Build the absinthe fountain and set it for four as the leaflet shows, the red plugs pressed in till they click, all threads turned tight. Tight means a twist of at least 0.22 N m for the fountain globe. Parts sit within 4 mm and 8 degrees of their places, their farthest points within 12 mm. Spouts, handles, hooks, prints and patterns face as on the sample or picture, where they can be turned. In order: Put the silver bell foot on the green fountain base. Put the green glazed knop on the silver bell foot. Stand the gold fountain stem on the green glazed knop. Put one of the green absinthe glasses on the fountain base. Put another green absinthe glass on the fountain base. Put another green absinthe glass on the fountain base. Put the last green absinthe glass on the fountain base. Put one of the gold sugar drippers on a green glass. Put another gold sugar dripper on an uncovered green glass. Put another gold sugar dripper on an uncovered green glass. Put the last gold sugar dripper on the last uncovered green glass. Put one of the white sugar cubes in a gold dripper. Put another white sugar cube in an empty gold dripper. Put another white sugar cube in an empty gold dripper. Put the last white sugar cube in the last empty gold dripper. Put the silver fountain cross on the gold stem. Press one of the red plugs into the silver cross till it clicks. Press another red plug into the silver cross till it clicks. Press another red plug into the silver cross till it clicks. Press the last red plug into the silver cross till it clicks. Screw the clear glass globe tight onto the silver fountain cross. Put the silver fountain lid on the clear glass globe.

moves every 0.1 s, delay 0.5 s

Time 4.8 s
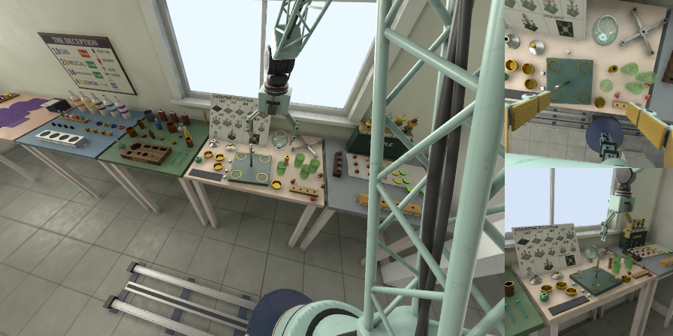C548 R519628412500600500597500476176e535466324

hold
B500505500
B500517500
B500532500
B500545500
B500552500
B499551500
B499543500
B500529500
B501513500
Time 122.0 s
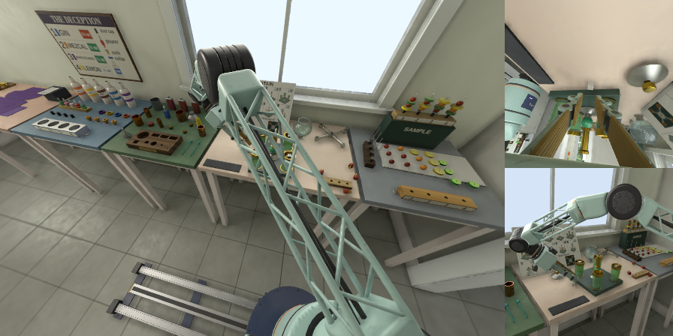C548 R489649430567565465546500589034e481540366

R500509500
R499505500
hold
R500501500
hold
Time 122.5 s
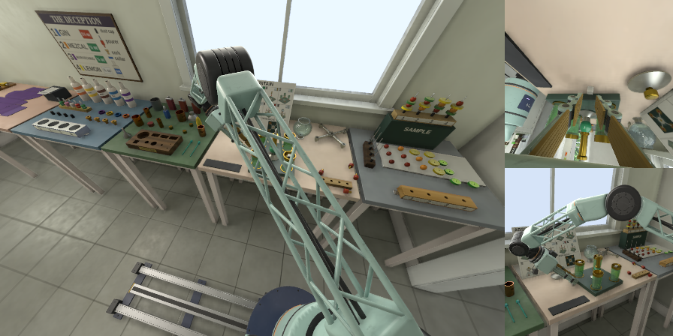C548 R489653430568565467544500590034e481541366

hold
hold
hold
R500493500
R500484499
R502469494500499500500
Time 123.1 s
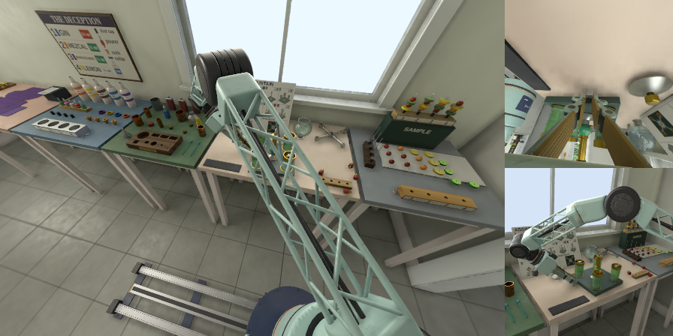C548 R489655430568565467543500590015e480542367

R504459488500497500500
R507453481500495500500
R509453477500494500500
R510454473500493500500
R510456470500492500500
R513466463499490500500
R516478458499489500500
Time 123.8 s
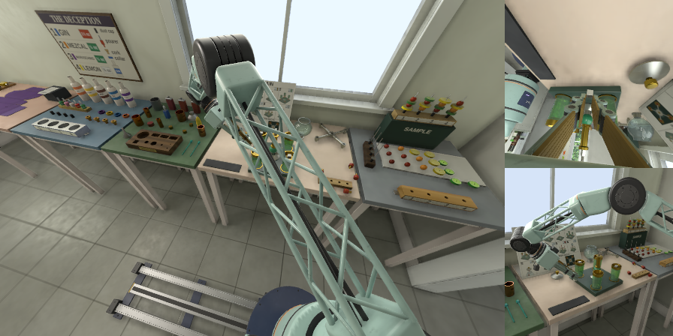C548 R490644427569565469541500591016e481532363

R515490460499490499500
R511497467499493499500
R506504481499496500500
R503507491
R501508499
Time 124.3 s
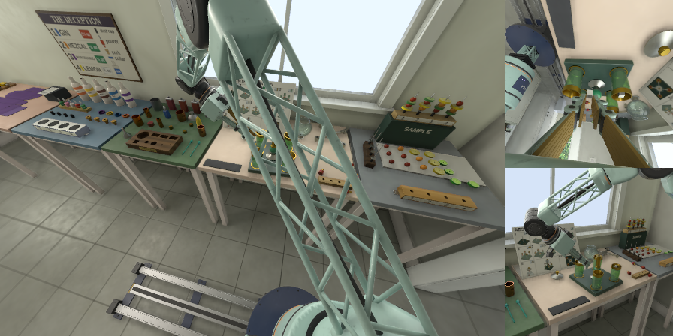C548 R496622412573566480527499596016e485502344

R500506500
hold
R500501500499500500500
hold
hold
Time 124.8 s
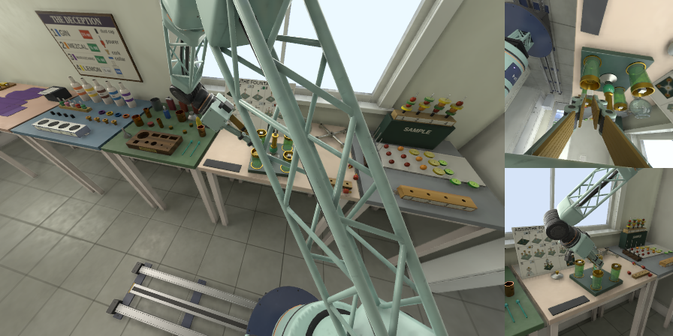C548 R501621399575566490514499599016e487488332

R500504500
R500508499
R500512499
R500512500
R500512501
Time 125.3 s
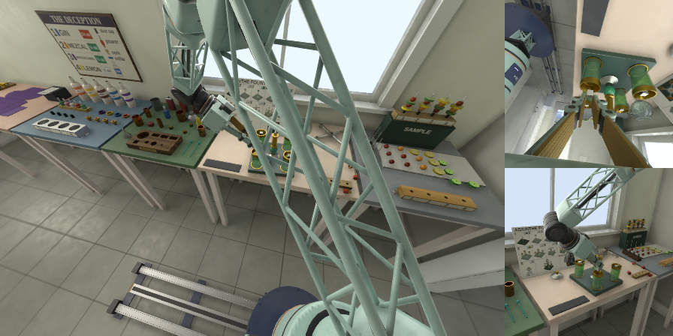C548 R501622398575565488515500599016e486490333

R500510500500500500504
hold
R500502500
hold
hold
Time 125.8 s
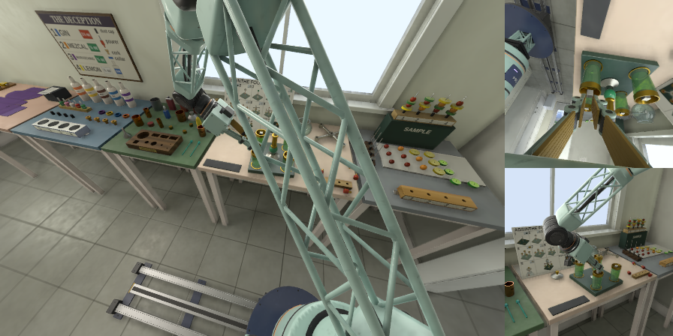C548 R501627398575565488515500599016e485492335

hold
hold
R500492500
R500482500
R501466501
R504456503500501501500
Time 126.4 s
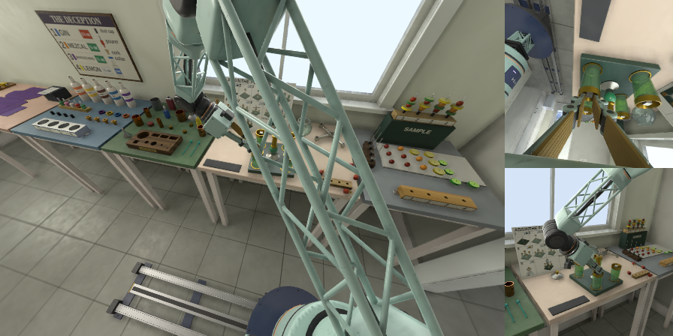C548 R501629398575565488515500599020e485493336

R512451507501504503500
R522455513501506504500
R533466520501509506500
R541479526501511508512
R547491529502512509500
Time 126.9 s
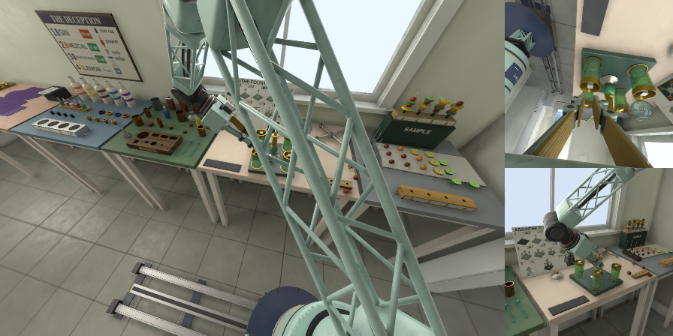C548 R502620399575565488515500599020e487489333

R548499529503512508500
R547505529504512508500
R547508530505512508500
R547511530506512508500
R546514529506511508500
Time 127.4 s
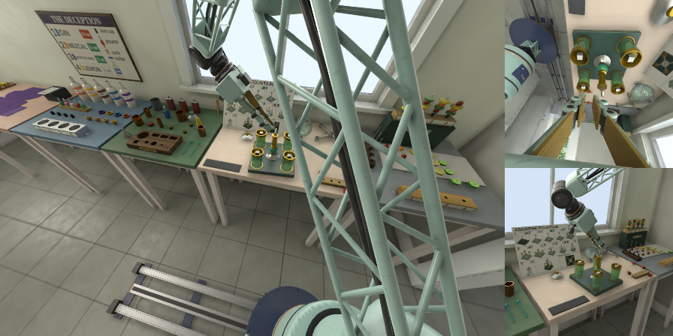C548 R516602408564574480529501596020e503480331

R545517529506511508500
R544519528507511507500
R544521528507511507500
R543522528508510507500
R543522528508510507500
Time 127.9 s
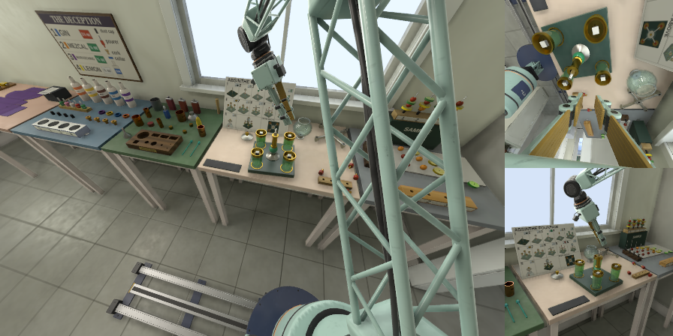C548 R538604422548583473548501588032e524482342

R543521527508511506500
R544522529509511506500
R544523529509511506500
R544521528509511506500
R543522528510511505500
